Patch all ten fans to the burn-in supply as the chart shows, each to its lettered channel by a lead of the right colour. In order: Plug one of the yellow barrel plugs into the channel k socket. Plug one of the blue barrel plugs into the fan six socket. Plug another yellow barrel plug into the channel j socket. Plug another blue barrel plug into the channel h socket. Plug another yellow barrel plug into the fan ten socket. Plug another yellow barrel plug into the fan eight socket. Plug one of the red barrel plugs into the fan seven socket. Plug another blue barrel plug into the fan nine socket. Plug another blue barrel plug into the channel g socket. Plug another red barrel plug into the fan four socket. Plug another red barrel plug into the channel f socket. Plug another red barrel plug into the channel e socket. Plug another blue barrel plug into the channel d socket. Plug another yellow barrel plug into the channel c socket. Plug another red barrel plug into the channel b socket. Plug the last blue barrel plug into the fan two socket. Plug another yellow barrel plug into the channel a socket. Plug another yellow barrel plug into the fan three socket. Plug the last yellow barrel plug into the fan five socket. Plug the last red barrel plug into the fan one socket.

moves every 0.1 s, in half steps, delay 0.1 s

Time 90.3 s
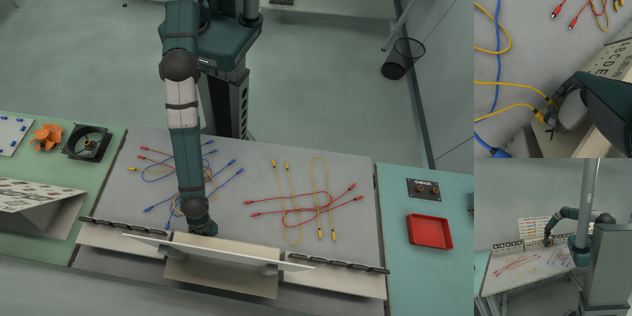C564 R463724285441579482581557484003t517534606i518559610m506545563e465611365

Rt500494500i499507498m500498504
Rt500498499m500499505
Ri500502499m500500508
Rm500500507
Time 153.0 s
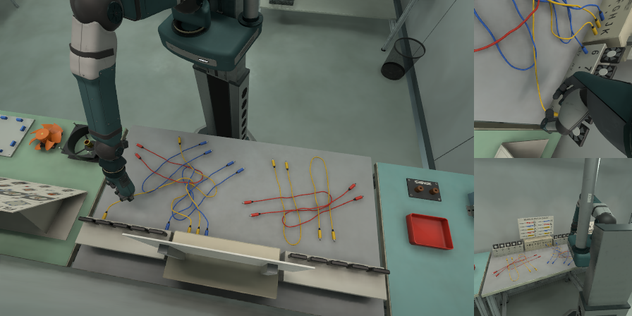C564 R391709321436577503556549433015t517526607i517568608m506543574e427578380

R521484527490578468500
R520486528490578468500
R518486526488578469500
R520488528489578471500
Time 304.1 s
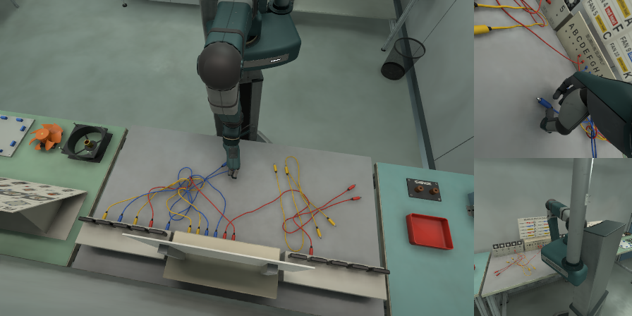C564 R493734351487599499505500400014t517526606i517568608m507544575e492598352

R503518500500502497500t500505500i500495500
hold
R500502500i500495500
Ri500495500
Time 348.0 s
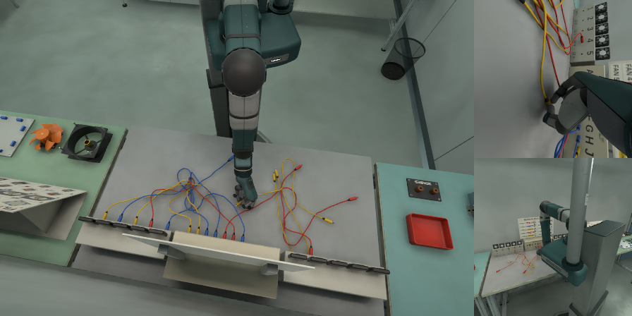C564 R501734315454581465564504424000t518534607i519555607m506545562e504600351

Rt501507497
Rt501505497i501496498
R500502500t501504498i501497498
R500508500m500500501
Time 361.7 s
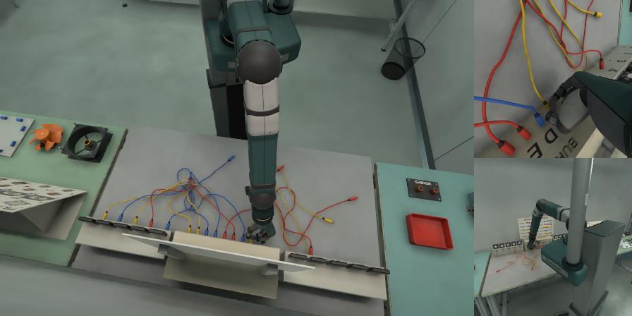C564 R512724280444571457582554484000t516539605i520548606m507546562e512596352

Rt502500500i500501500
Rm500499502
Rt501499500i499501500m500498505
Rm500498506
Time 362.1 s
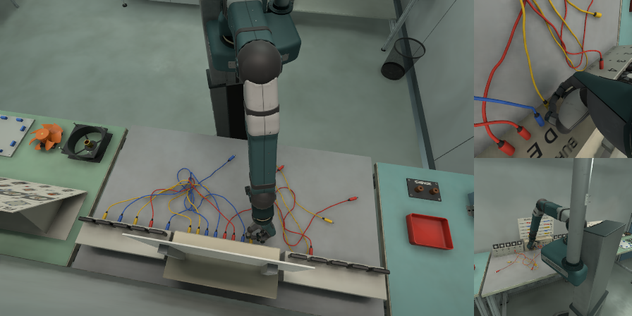C564 R512724280445571457582554484000t517538605i520550606m507545562e512596352

Rm500499505
R498502501
R501502512t501501500m500500502
R503504525500498500500
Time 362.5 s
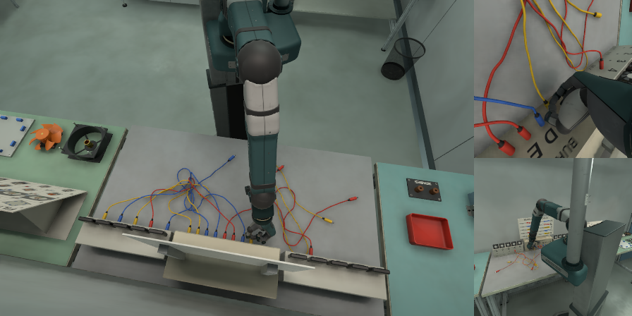C564 R512724281445571457582554484000t517537605i520550606m507544567e512595352

R505506535t501506497i501495497m500500501
R507508541500498500500t502512494i502490494m499500500
R507506544500498500500t502512494i502490494m500500497
R507506544500498500500t501507497i501494497
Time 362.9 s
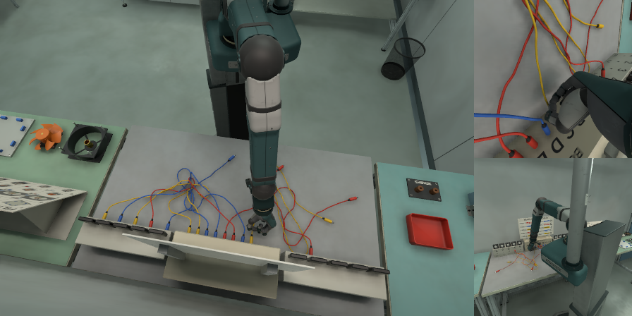C564 R513725288445571456583554485000t517539605i520549606m506544567e513593353

R507508544500498500500t501502499i501498499m500500497
R506508543500496500500t500499500i500501500m500500497
R507506541i500498499m500501500
R508506543500498500500t501505497i501493496m500500502
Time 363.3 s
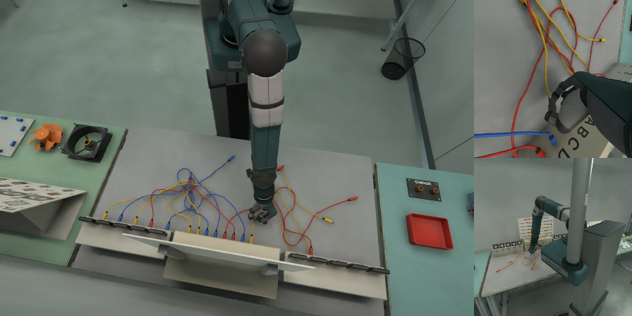C564 R515727298446571455583554487000t517538606i520550607m507544563e514590354

R506506540500498500500t502511494i502488492
R504506534t502514492i503487491m500500501
R503504525501498502500i503487491m500501499
R502502516
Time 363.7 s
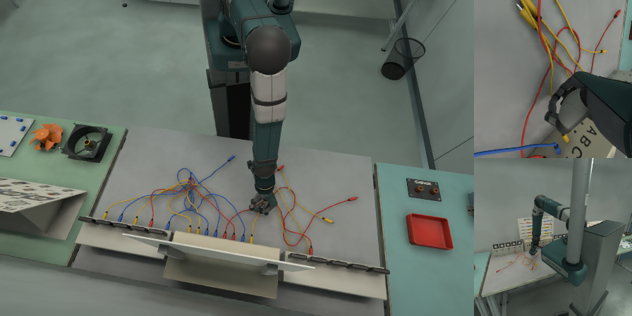C564 R516728306447571454583554488000t517538605i520548607m507544565e516589355

Rt502508496i502495495m500500501
R501500502500500500500t501497500i499509500m500500502
Rt500488501i498518502m500500506
Ri498516501m500499505
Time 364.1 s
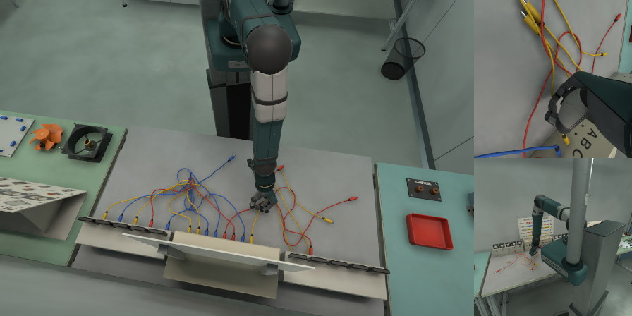C564 R516728307447571454583554489000t518535605i519556607m507544567e516588355

Ri498513501m500500503
Rt500496500i499506500m500499505
Rt500498500
hold
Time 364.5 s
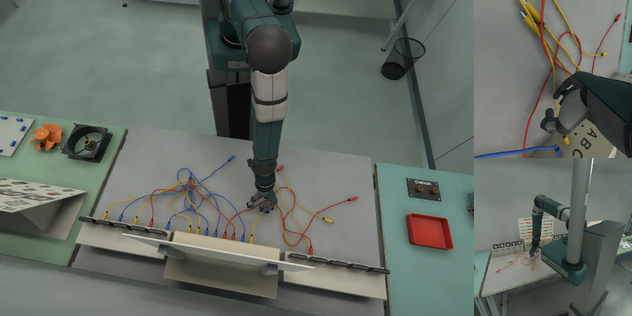C564 R516728307447571454583554489015t517526606i517568608m507543572e516588355

hold
hold
hold
hold
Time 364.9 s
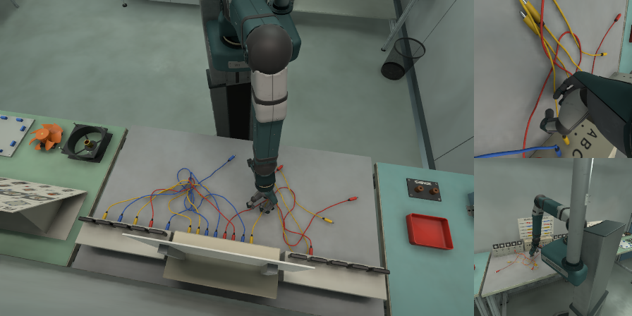C564 R516728307447571454583554489015t517526606i517568608m507543574e516588355

hold
hold
hold
hold
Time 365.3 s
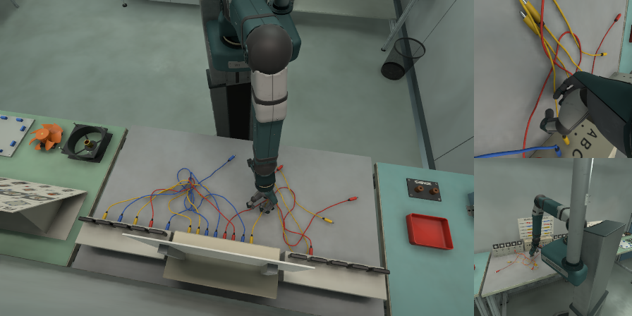C564 R516728307447571454583554489015t517526606i517568608m507543574e516588355

hold
hold
hold
hold
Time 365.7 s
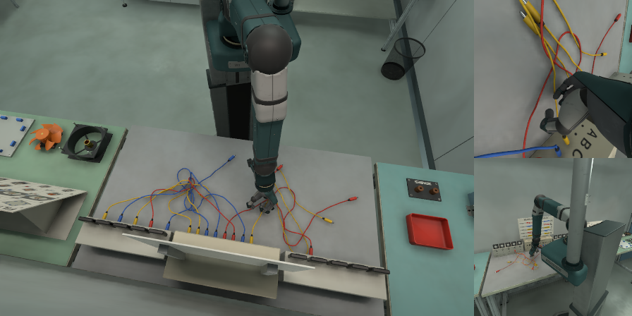C564 R516728307447571454583554489015t517526606i517568608m507543574e516588355

hold
hold
hold
R499492491
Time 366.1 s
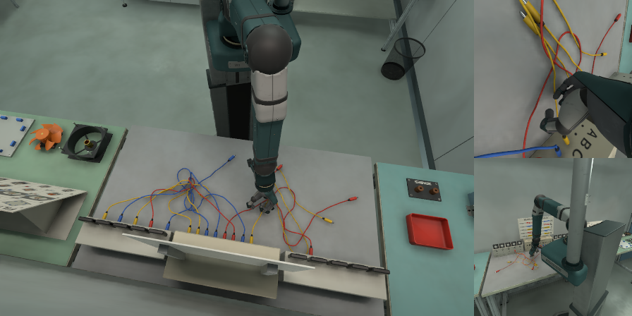C564 R516728307447571454583554489015t517526606i517568608m507543574e516588355

R495482479t500502500i500499500
R492470464501502502500t500504499i501496499m500500499
R488462452t500503500i500497500m499500500
R485454437501502502500t500504499i500496499m500500499
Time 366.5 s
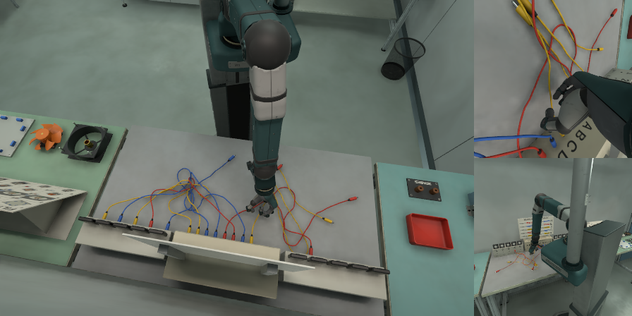C564 R515722300446571455583555488011t517528606i518566607m506543574e515585355

R483454431501502502500t500499500i500500501m500500501
R484472436501502502500t500502499i500496499m500500499
R488492445501502502500t500499501i500501501m500500501
R491510460i500501500
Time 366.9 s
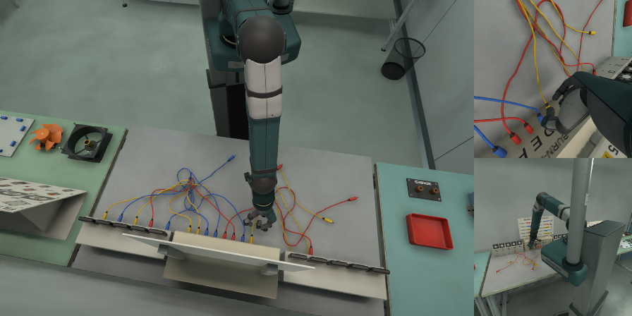C564 R512716286445571456582556488008t517530606i518564607m506543573e512586355

R496520473500502500500
R497518485t500499500
R499512491
hold
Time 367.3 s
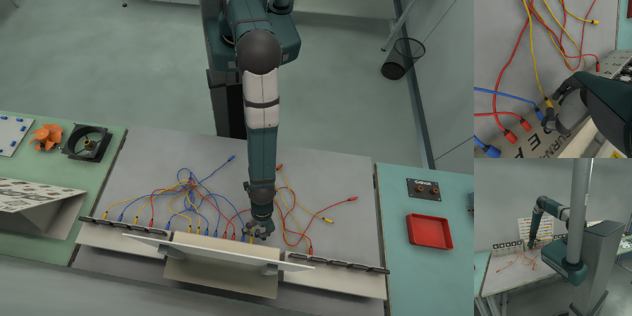C564 R511720282444571457582556487011t517529606i518565608m506543574e511591353

hold
hold
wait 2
R503510493496496501500
R506518488491494501500
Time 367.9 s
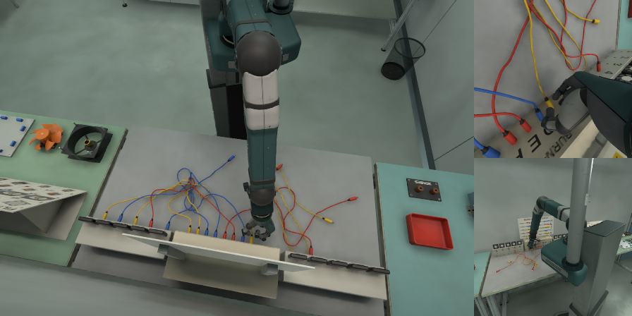C564 R511720282444571457582556487011t517529606i518565608m506543574e511591353

R504522488491494501500
R499520488
R493514490
R493510493
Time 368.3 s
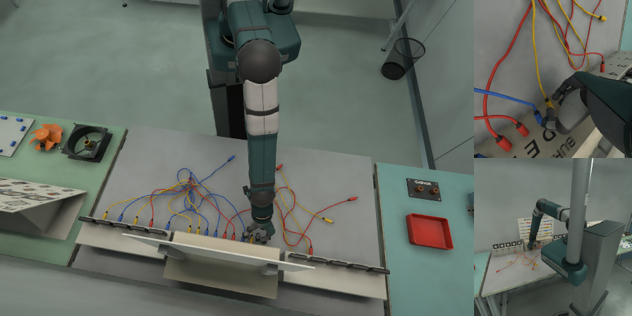C564 R511724279445568451582556487011t517529606i518565608m506543574e512596352

hold
hold
Rt500505500i500495500
R500500500500500500500
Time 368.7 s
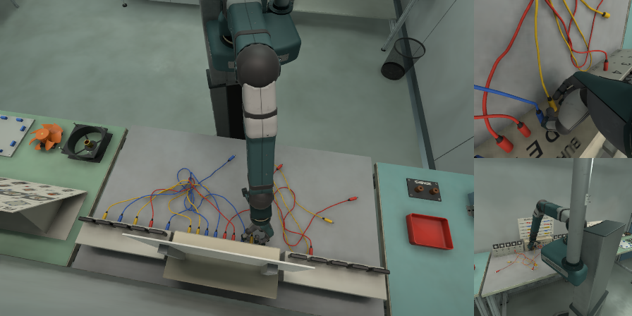C564 R511725278445568451581557487011t517529606i518565608m506543574e511597352

Ri500495500
Ri501495500
Rt500501500i500495500
Rt501502500i501495500
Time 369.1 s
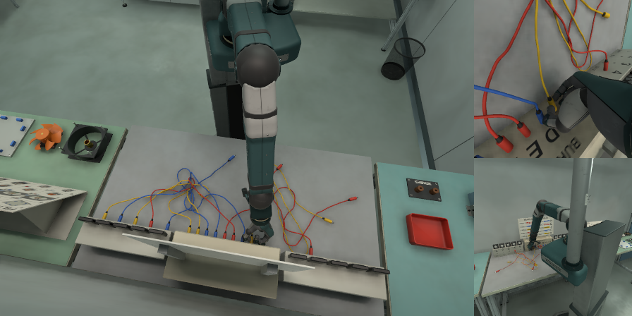C564 R511725278445568451581557487003t517533606i518560608m506543574e511597352

Rt500498500i500499500
Rt501504497i501495496m500500498
Rt501510494i502490493m500500497
Rt502514493i503487492m500500497
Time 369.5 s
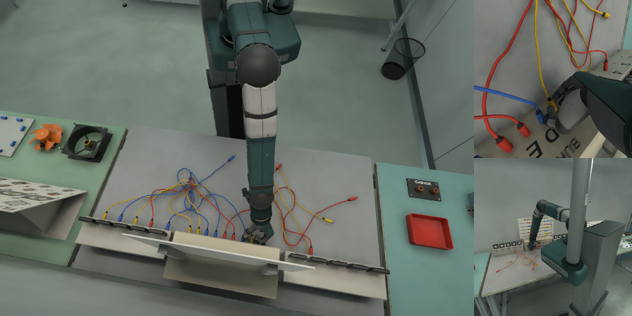C564 R511725278445568451581557487001t518534606i519557607m506543573e511597352

Rm500500497
Rt502514493i503486492m500500497
Rt501511495i502489494m500500497
Rt500506497i501493497m500500497
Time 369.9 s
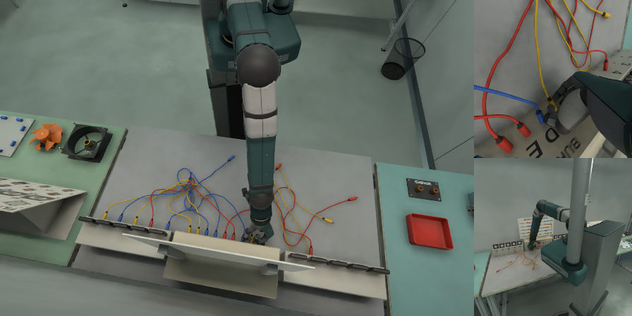C564 R511725278445568451581557487001t518534606i518557608m507543570e511597352

Rm500500497
Rm500500497
R501500509m500500497
R503500518
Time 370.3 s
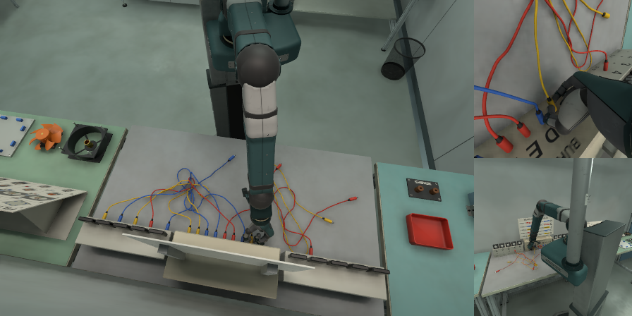C564 R511725278445568451581557487001t518534606i518557608m507543566e511597352

R503500522t501507496i501492495m500501498
R502498516t502508496i502492495
R500500507m500501499
Rt501508496m500501499
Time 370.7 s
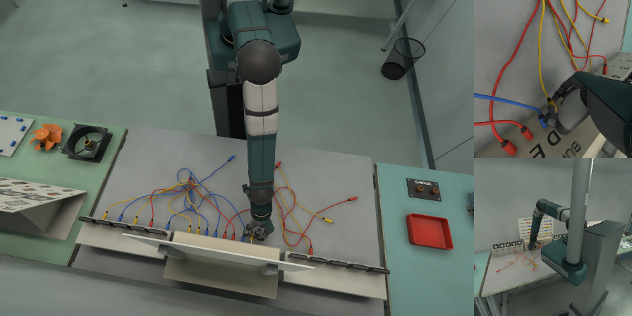C564 R511725282445568451582556487001t518534606i519556608m507544563e512595352

hold
hold
hold
R500498497504504499500
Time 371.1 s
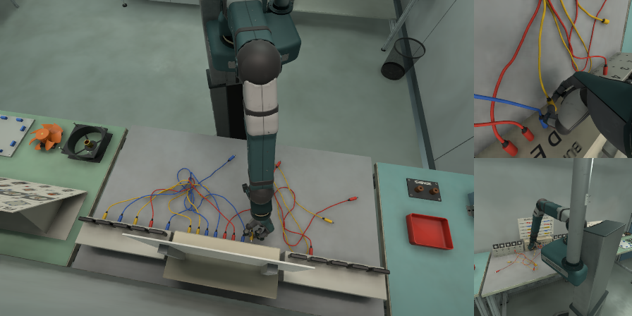C564 R511725282445568451582556487002t518534606i519556608m507545563e512595352

R501496494510508497500
R503496493512508496500
R501496494510508497500
R499498491
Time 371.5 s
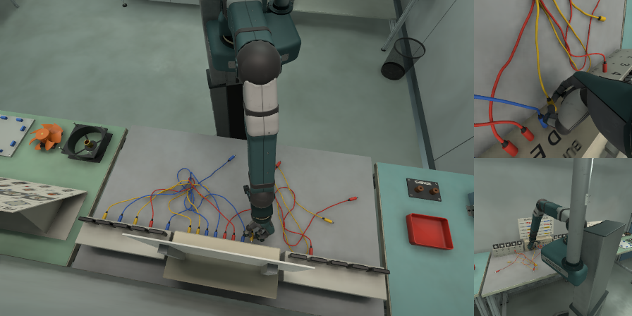C564 R511725281444571458582556487002t518534606i519556608m507545563e512596352

R498498487503502500500
R499500488
R499500488
R497498490
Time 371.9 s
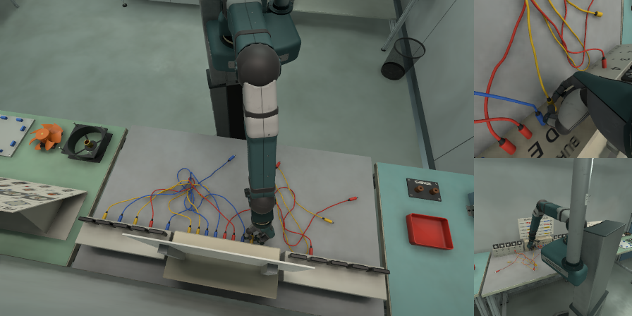C564 R511725279444573461582556487002t518534606i519556608m507545563e511598352

R497498490t501509496i501491495
R499498491t501510495i501490494
Rt501512494i502489493
Rt501513493i503487492
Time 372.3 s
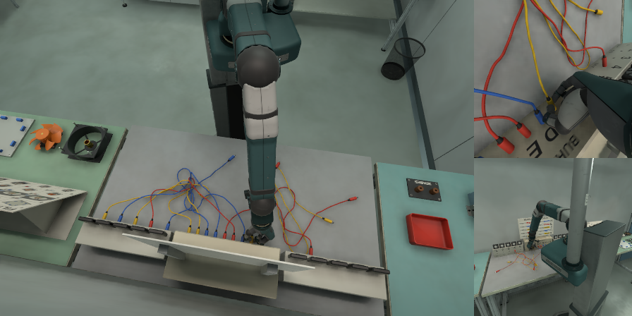C564 R511725278444573461582556487002t519534606i519556608m507545563e511598352

Rt500514492i501486491
hold
hold
hold
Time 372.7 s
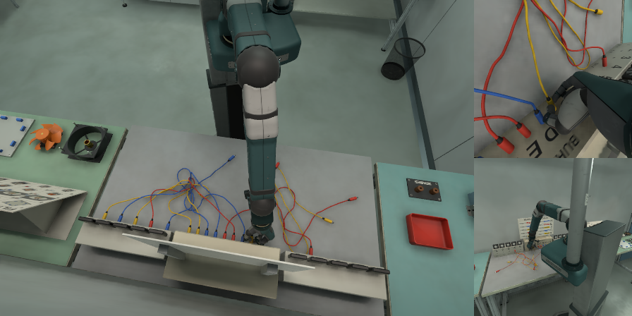C564 R511725278444573461582556487001t518534606i519556608m507545563e511598352

hold
R499498491
R498498487
R497496482497500500500
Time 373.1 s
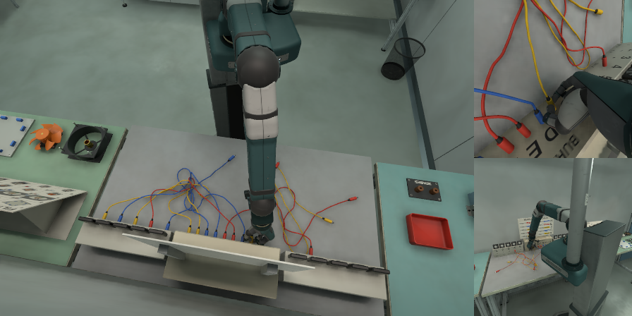C564 R511725278444573462582556487001t519534606i519556608m507545563e511599351

R497496482
R497496482497502500500
R497498485
R496496488
